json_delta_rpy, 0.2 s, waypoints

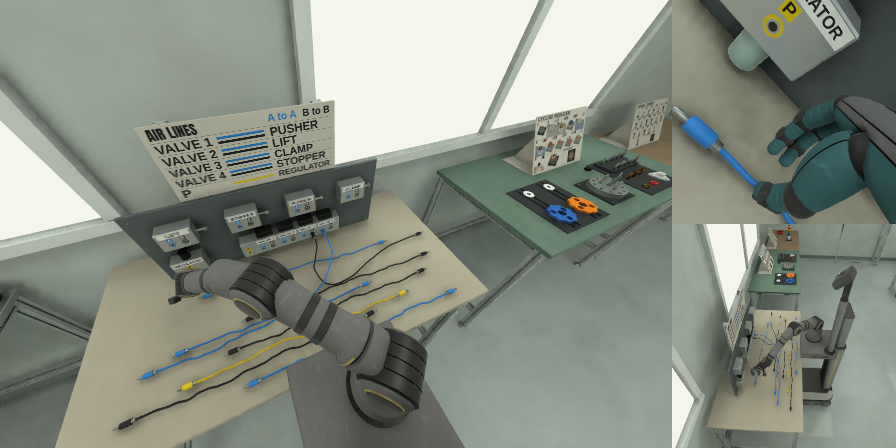R 530 346 45, -5 -7 -100, 99 -11 -4, 24, tips 13 21 104, 20 57 105, 5 57 105. Base. Camera 14 128 759, 64 -28 -72, -40 -92 0

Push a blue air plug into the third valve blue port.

{"arm": {"position": {"x": -0.4, "y": 0.0, "z": -3.7}, "rotation": {"roll": 0.1, "pitch": -0.1, "yaw": 0.0}, "grip": 0.30, "thumb": {"thumb_x": -0.1, "thumb_y": 0.1, "thumb_z": 0.0}, "index": {"index_x": -0.1, "index_y": -0.2, "index_z": 0.0}, "middle": {"middle_x": 0.7, "middle_y": -0.3, "middle_z": -0.3}}, "base": {"forward": 0.0, "left": -1.0, "turn_left": 0.0}}
